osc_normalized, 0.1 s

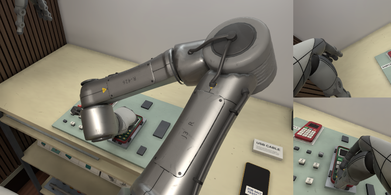R 486 -56 47, 17 23 -96, 94 -32 9, 0, tips 18 40 123, 19 60 124, 7 47 75, -11 45 65. L 595 263 323, 0 0 -100, -100 0 0, 104, tips 9 10 133, 25 -112 135, 7 -113 135, -11 -113 131. Camera 25 -299 628, 73 23 -65, 32 -95 2

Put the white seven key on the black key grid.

[0.008, 0.000, -0.006, -0.008, 0.013, 0.055, 1.00, 0.000, 0.000, 0.000, 0.000, 0.000, 0.000, 0.000, 0.000, 0.000, 0.000, 0.000, 0.000, 0.000, 0.000, 0.000, 0.000, 0.000, 0.000, -1.00, 0.000, 0.000, 0.000, 0.000, 0.000, 0.000, 0.000, 0.000, 0.000, 0.000, 0.000, 0.000]
